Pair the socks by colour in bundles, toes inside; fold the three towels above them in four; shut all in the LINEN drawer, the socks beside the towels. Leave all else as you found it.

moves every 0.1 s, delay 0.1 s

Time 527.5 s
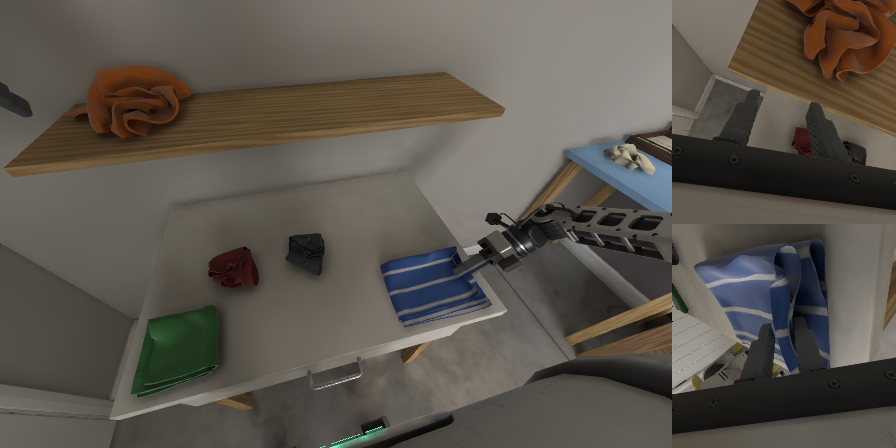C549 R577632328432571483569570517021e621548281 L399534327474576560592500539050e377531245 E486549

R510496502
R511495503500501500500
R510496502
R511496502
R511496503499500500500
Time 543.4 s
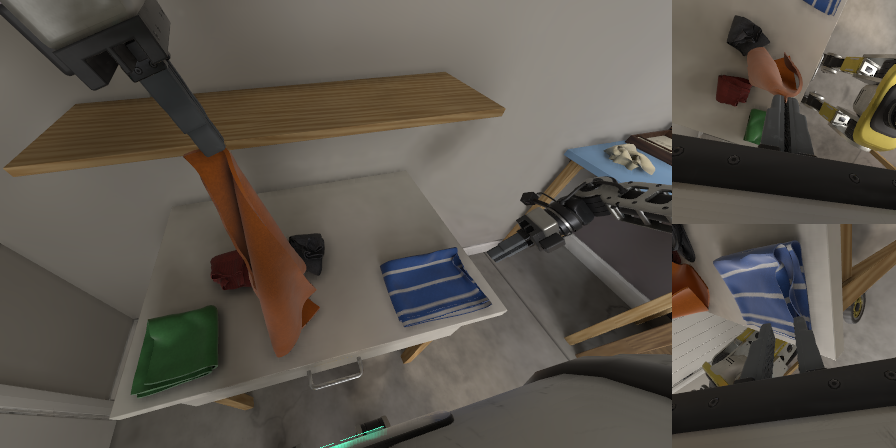C549 R593618331431571483569571516021e624542279 L473533307523597510540500408003e400513278 E486549

hold
hold
hold
hold
hold
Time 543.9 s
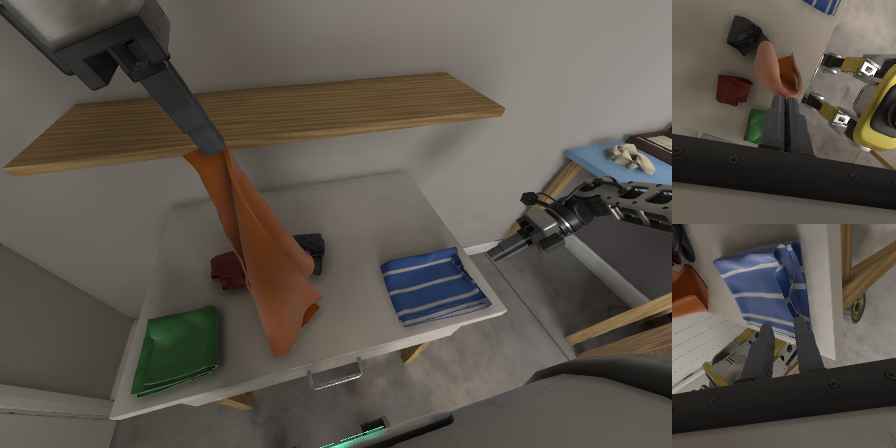C549 R593618331431571483569571516021e624542279 L473533307523597510540500408003e400513278 E486549

hold
R494496499504495502540
R489491499507491504540
R487489499508489505535
R487489499509489505500
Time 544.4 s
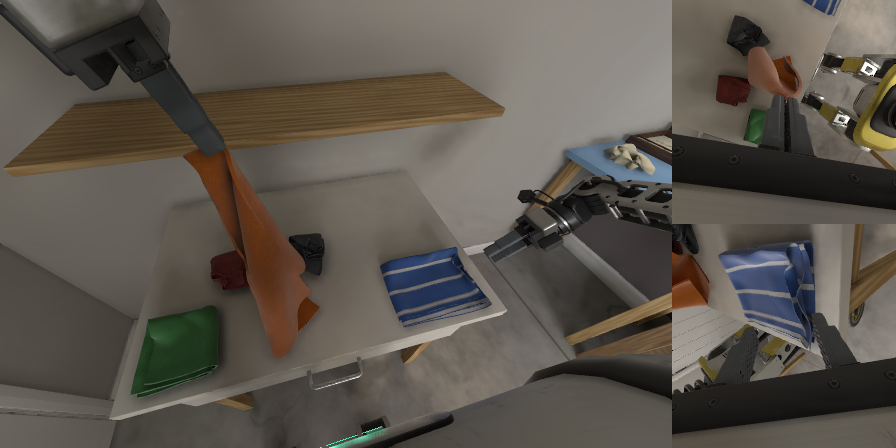C549 R590616331431570482565572525061e624541279 L473533307523597510540500408003e400513278 E486549

R487489498509489505500
R487489498508489505500
R487490498508489505500
R486490499508488505500
R487490499508488505500
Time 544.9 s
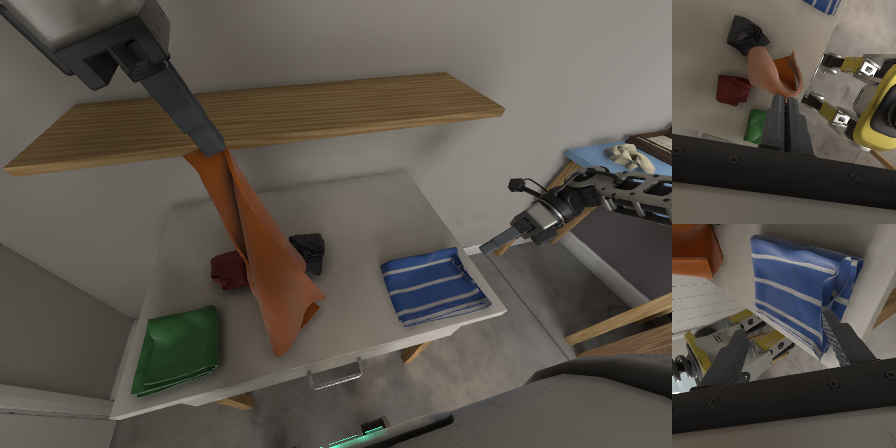C549 R583611330428566478551571549077e624540278 L473533307523597510540500408003e400513278 E486549

R487490498509489505500
R487490498509490505500
R486489498508490505500
R482490498509491507500
R478492497511494510500
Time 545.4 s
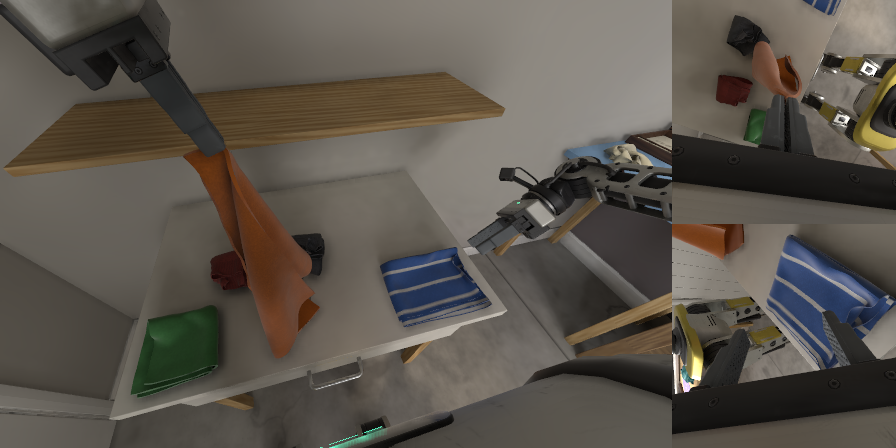C549 R576605329428564474532565569077e624540279 L473533307523597510540500408003e400513278 E486549

R477492496512496512500
R477492496512495512500
R476492497511495512500
R476492497511495512500
R477491496512495512500
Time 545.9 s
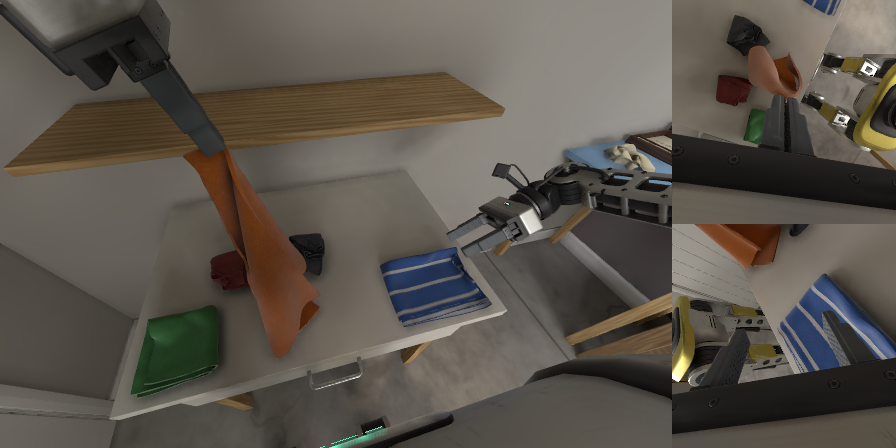C549 R563600327418553478511552585077e625539277 L473533307523597510540500408003e400513278 E486549

R477491495512495512500
R477492495511496512500
R476492496511496512500e498502505
R477491496511495512500
R477490496512495511500
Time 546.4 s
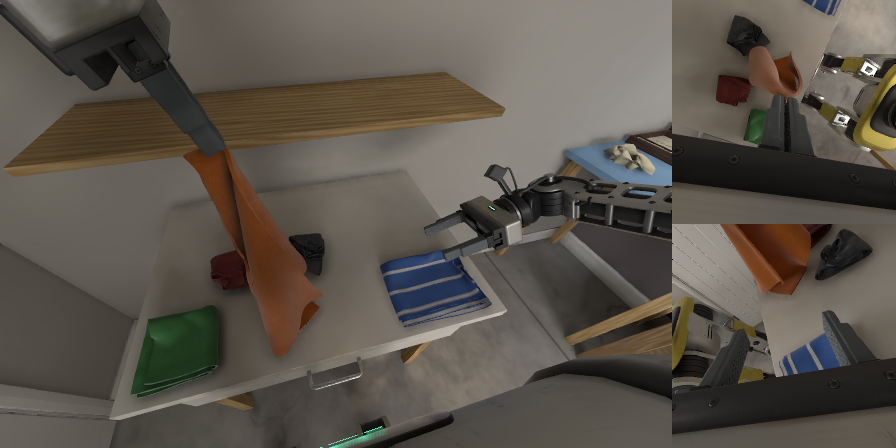C549 R550596325409538481493532594077e624540278 L473533307523597510540500408003e400513278 E486549

R477492495511495511500
R477491495511495512500
R477491495512495512500
R479492495511496511500
R487495497506497507500
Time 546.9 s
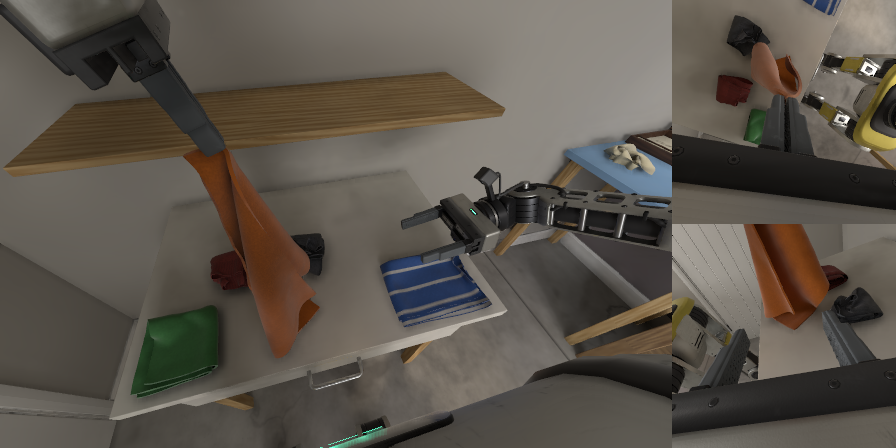C549 R537590322405522478479507598077e623544281 L473533307523597510540500408003e400513278 E486549

R496498499502499502500
hold
hold
hold
hold
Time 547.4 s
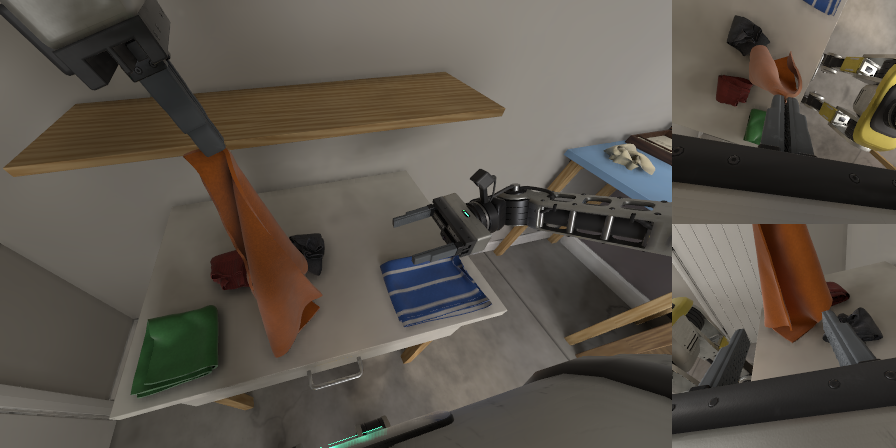C549 R533589322404517477477500597077e622546281 L473533307523597510540500408003e400513278 E486549

hold
hold
hold
hold
hold
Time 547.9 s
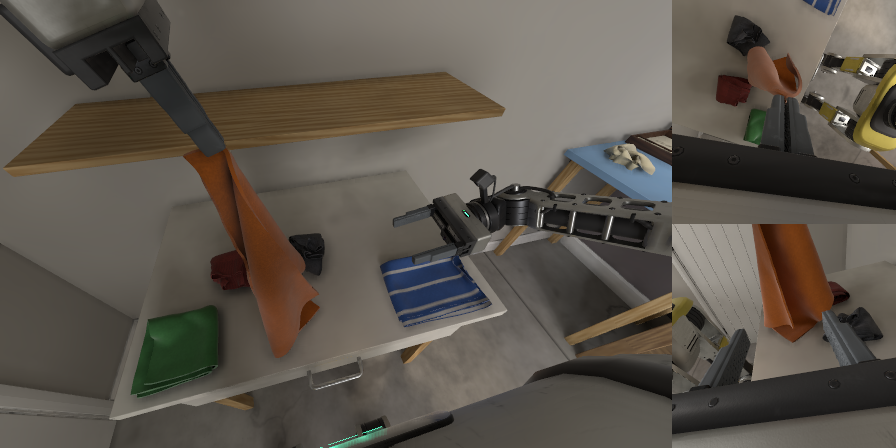C549 R533589322404517477477500597077e622546281 L473533307523597510540500408003e400513278 E486549

hold
hold
hold
hold
hold
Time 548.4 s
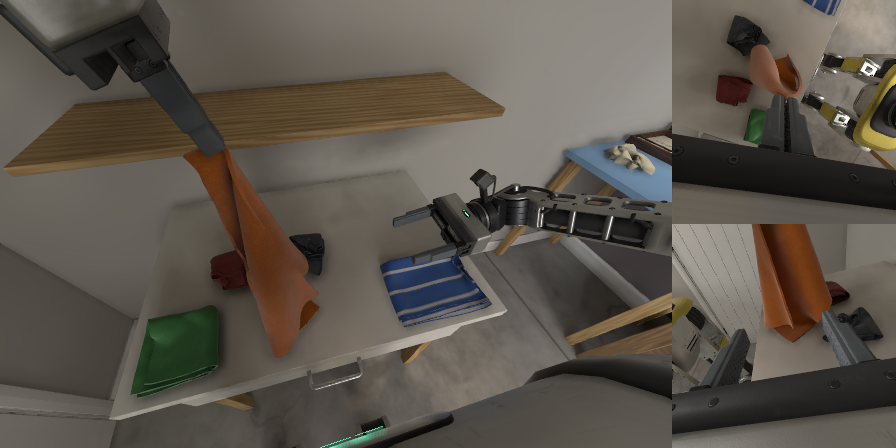C549 R533589322404517477477500597077e622546281 L473533307523597510540500408003e400513278 E486549

hold
hold
hold
hold
hold
hold
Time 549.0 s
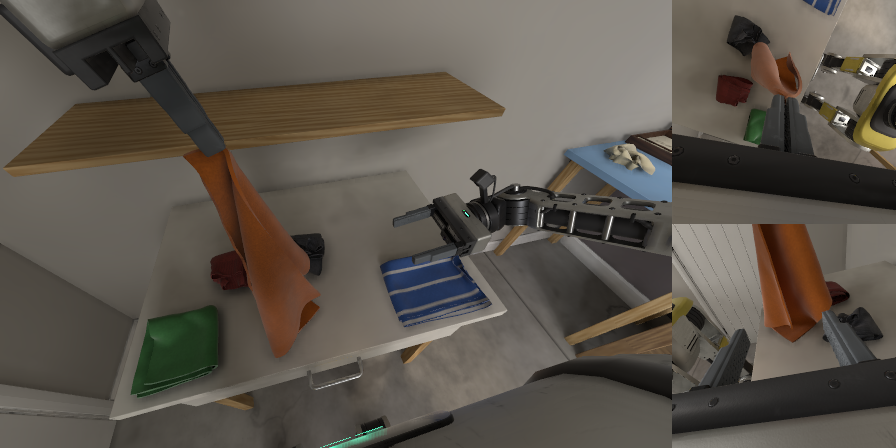C549 R533589322404517477477500597077e622546281 L473533307523597510540500408003e400513278 E486549

hold
hold
hold
hold
hold
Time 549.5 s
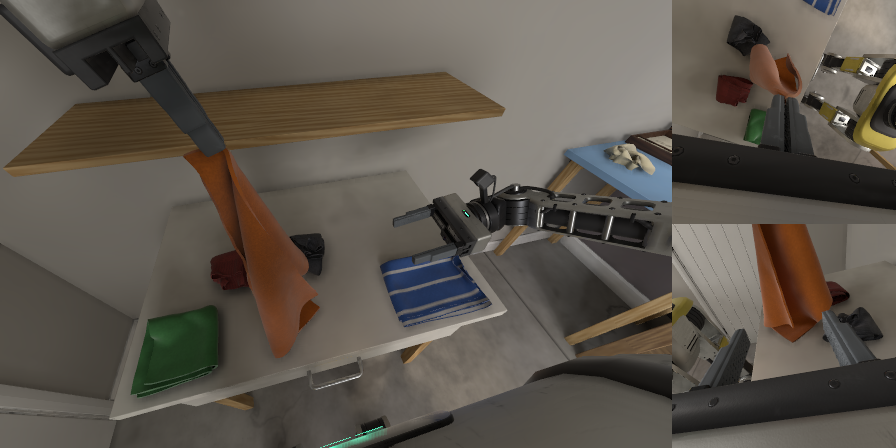C549 R533589322404517477477500597077e622546281 L473533307523597510540500408003e400513278 E486549

hold
hold
hold
hold
hold
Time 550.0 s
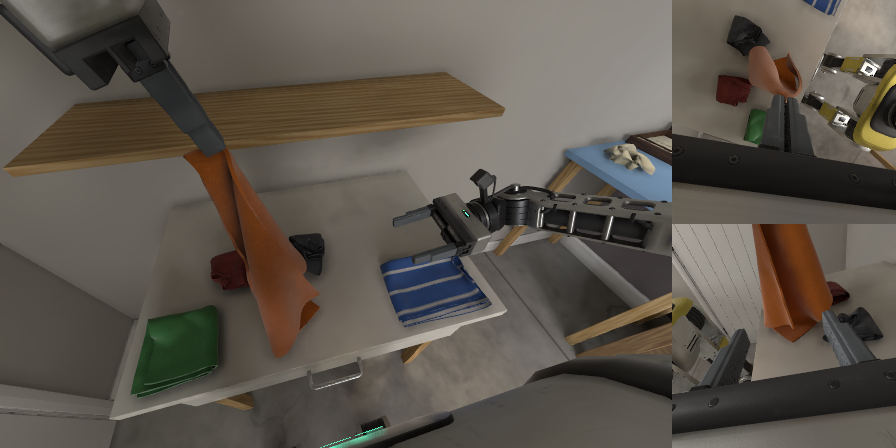C549 R533589322404517477477500597077e622546281 L473533307523597510540500408003e400513278 E486549

hold
hold
hold
R488510496500500499469
R475521492
R470524490500500498500
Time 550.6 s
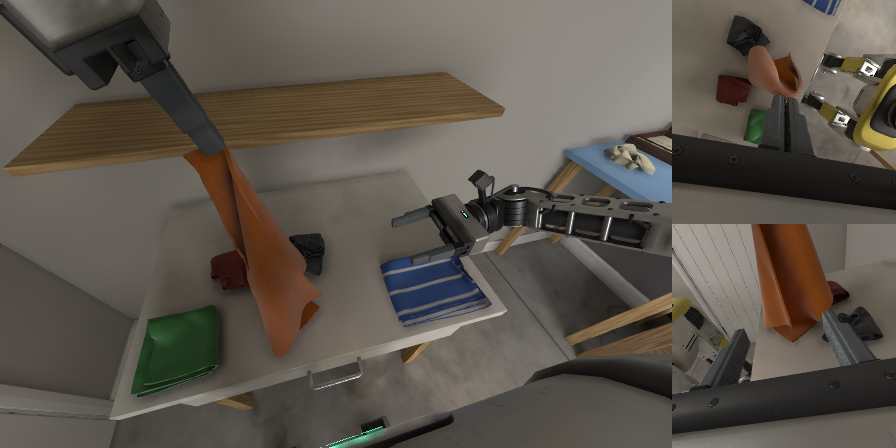C549 R531591321404518477477500597072e621547282 L473533307523597510540500408003e400513278 E486549

R471524491501500498500
R471524491501500498500
R471524491
R471523490500500498500
R472524490500500497500
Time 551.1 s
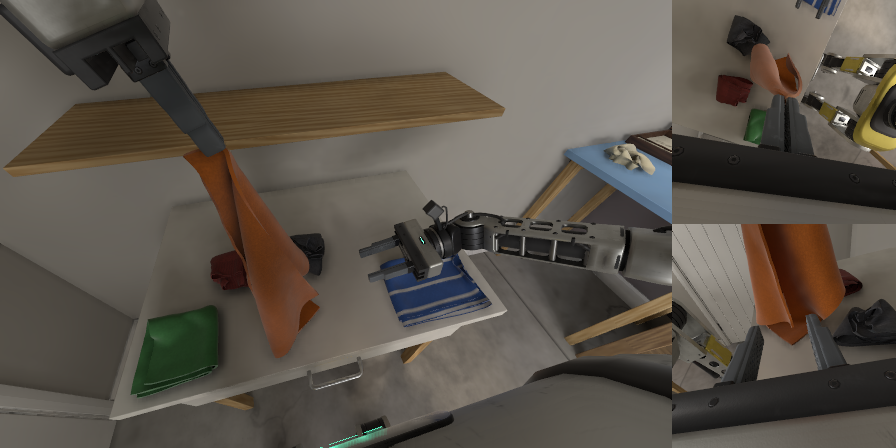C549 R515604316405520477476500597046e615558287 L473533307523597510540500408003e400513278 E486549

R472523491
R473522491501500498500
R483513494
R495504498
hold
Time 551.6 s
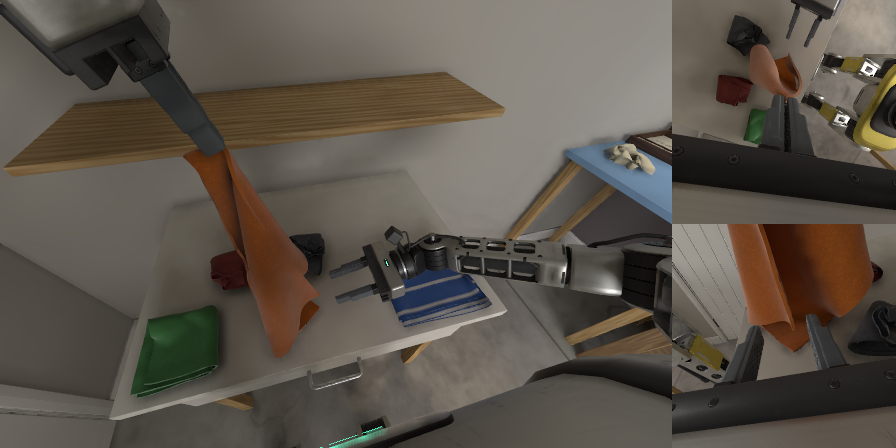C549 R501615311406524477476500597046e606568290 L473533307523597510540500408003e400513278 E486549

hold
hold
R494502499
R489504498
R487505497
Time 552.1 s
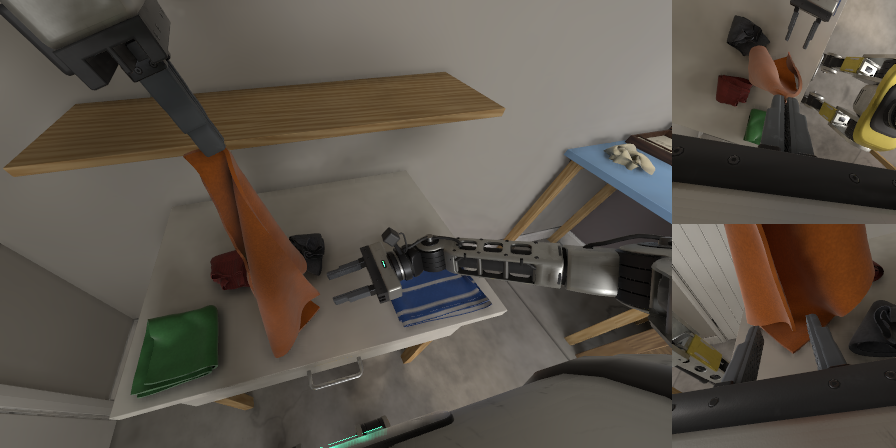C549 R499616311406524477476500597046e606569290 L473533307523597510540500408003e400513278 E486549

R486505498e492504505
R486504497500501500500e491504505
R487504497
R487505497
R486505497
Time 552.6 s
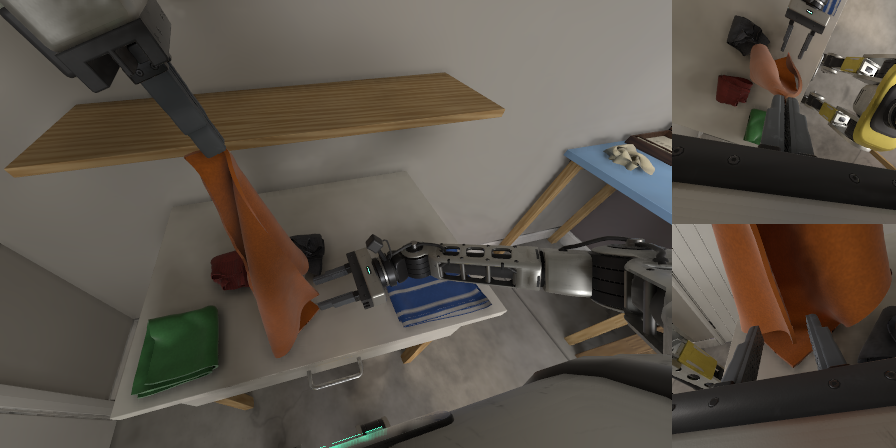C549 R492619309406524478477500597046e601572292 L473534307523597510540500408003e400513278 E486549

R487505497
R488505497
R493503498
hold
R500500500
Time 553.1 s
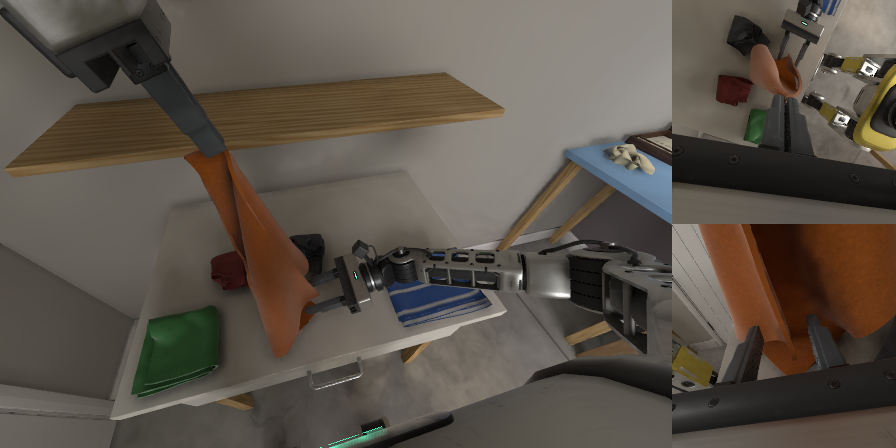C549 R486621308406524478477500597046e596576294 L473534307523597510540500408003e400513278 E486549

hold
hold
R500500500500500500460
R500500500500500500460
R500500500500500500471
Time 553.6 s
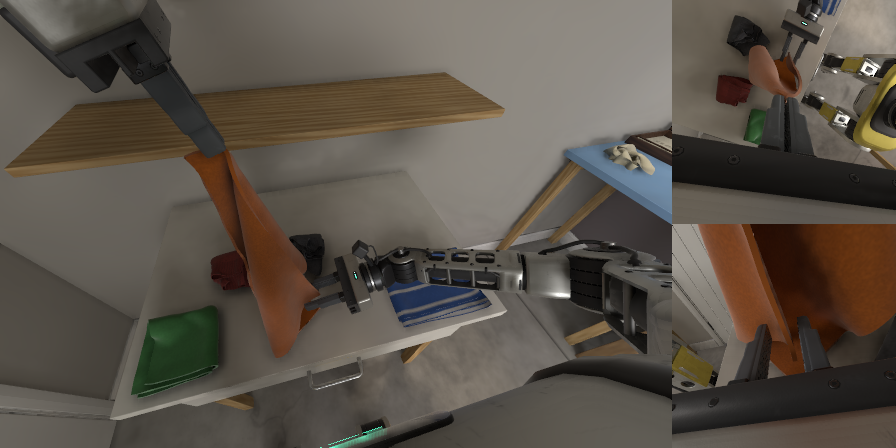C549 R486621308406524478477500597013e596575294 L473534307523597510540500408003e400513278 E486549

hold
hold
hold
hold
hold
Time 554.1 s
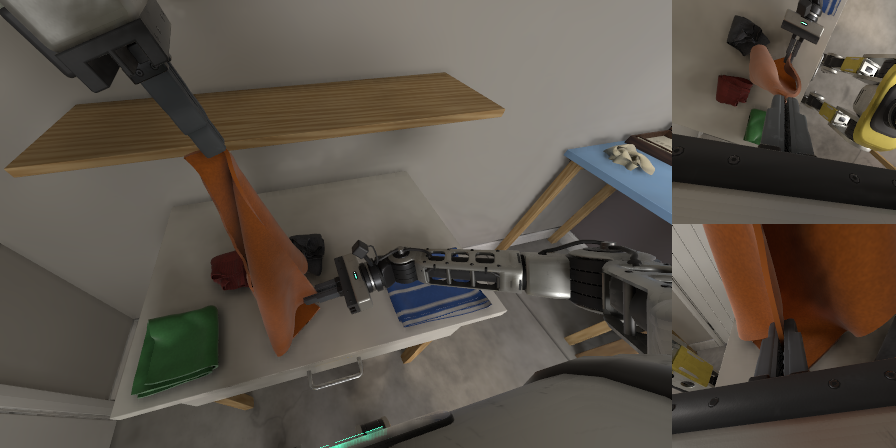C549 R486621308406524478477500597003e596576294 L473534307523597510540500408003e400513278 E486549

hold
hold
hold
hold
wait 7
R504490500501500497500 L497500498
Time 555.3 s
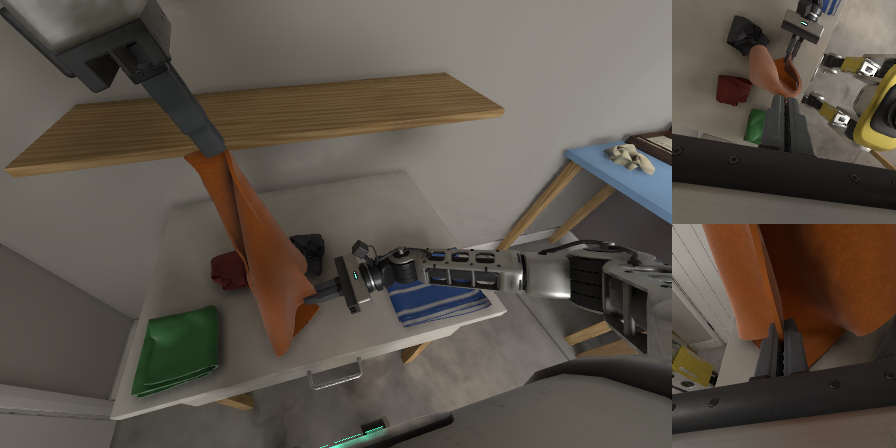C549 R486621308406524478477500597003e596576294 L473534307523597510540500408003e400513278 E486549

R508481501501500495500 L493501497500501500500
R509478501501500494500 L492501496
R509478501501500495500 L492501496500502500500
R510478501502499495500 L492500497
R510478500502499494500 L492500497500502500500
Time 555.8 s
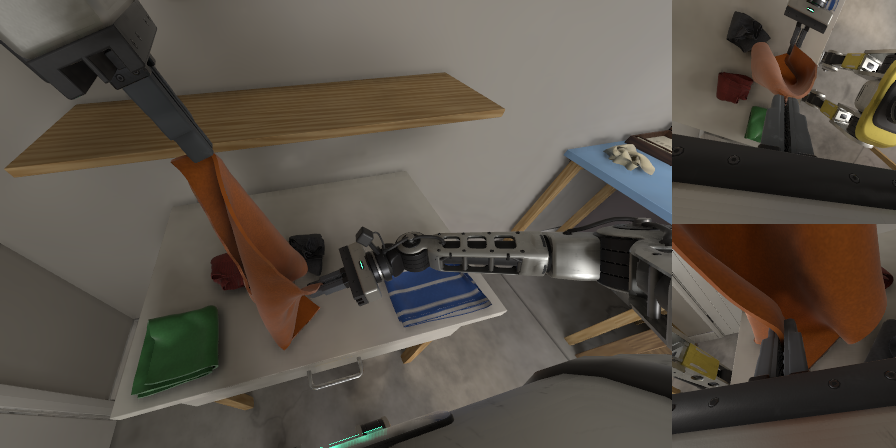C549 R490612308408532479477500597003e602565297 L470534306524597510538500408003e398514275 E486549

R509478500501500494500 L492500496
R509478501501500494500 L492501496500501500500
R509478501501499494500 L492501497500502500500
R509478501501499495500e507473504 L492500497
R510478501502500495500e508474501 L492500496500501500500
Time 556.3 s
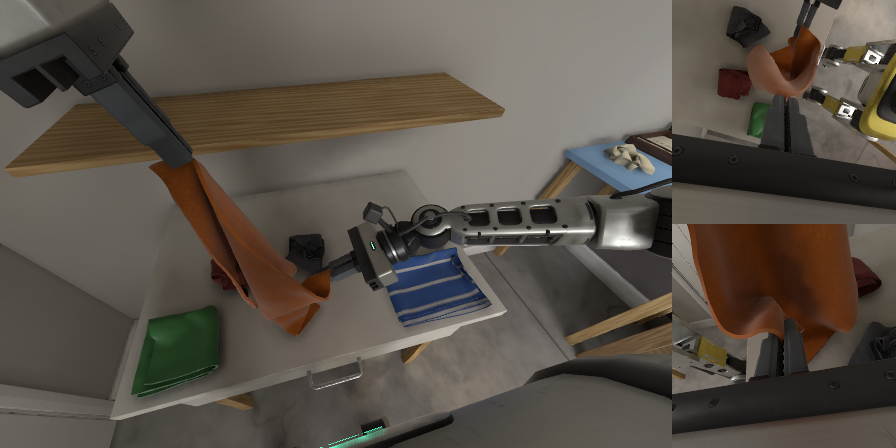C549 R495600309412543479477500597003e608551300 L465534304524597509536500407003e394516273 E486549

R510478501502500494500 L492501496500502500500
R509478500501499494500 L492501496
R509478501501499494500 L493501497500501500500
R510479501501500494500 L492500497500502500500
R510479501501500494500 L492501496
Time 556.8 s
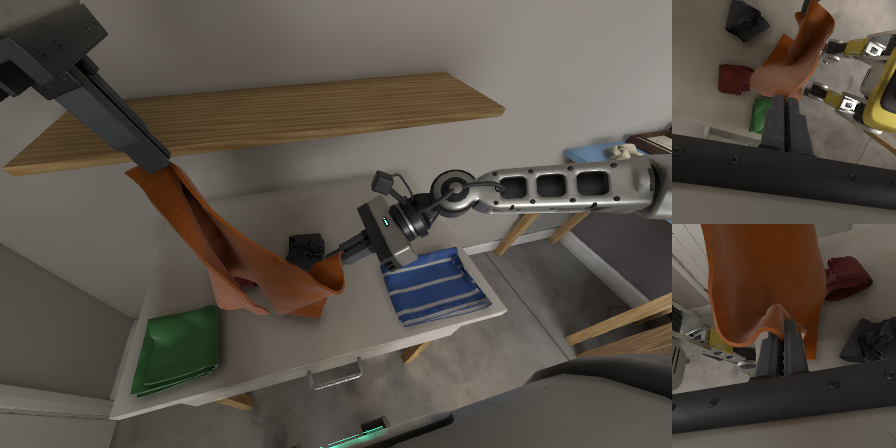C549 R500587309418553480476500597003e612538299 L461534302524597509534500406003e391517269 E486549

R509480500501500493500 L491504495500501500500
R508483500501499492500 L489507494499501500500
R508484500501499492500 L488508493498502500500
R508484500501500492500 L488508494498502499500
R508484500501500491500 L488508494
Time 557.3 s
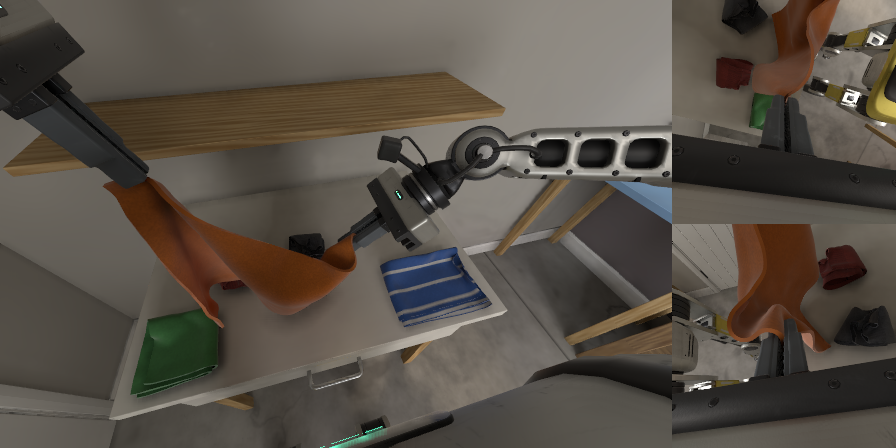C549 R506577309426564481476501597003e614531297 L455537299525597507531499405003e387520265 E486549

R508484500500499491500 L488509493499502500500
R508484500500499492500 L488508493498502500500
R508484500500500492500 L488508494
R508483500501499491500 L488508494499501500500
R508484500501499491500 L488508493499502500500
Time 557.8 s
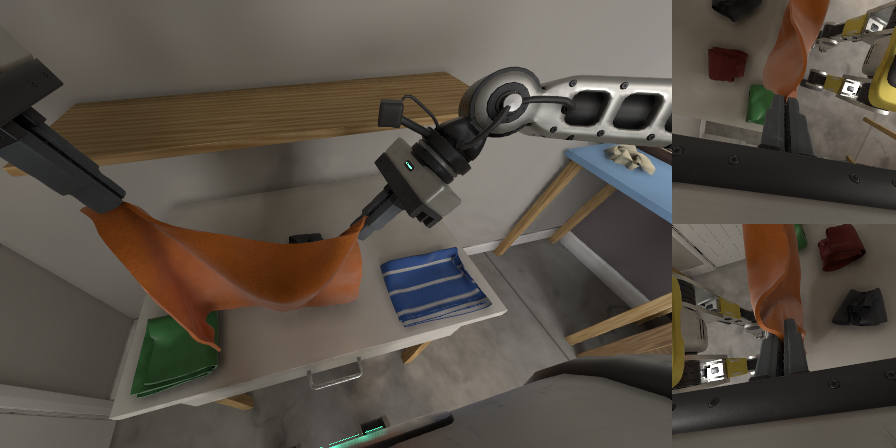C549 R510568309437576482476504597003e613525297 L448542295526597504528496404003e382524258 E486549

R509484500500500491500e495485503 L488508493498502500500
R509483500500500492500 L489509494498502499500
R509483500501499492500 L489509494
R508484499500499491500 L488508493499501500500
R508484500500500491500 L488508493498502500500
